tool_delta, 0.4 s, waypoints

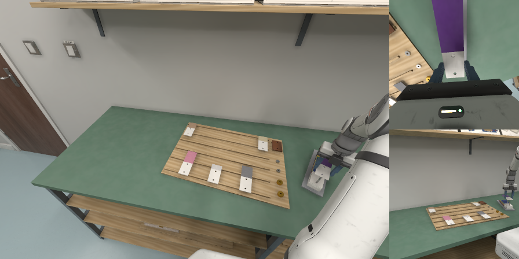R 549 589 430, 0 100 0, 78 1 -63, 49. Base. Camera 698, 0 65 76, 100 0 0

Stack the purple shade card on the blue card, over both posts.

R500503502500500500489
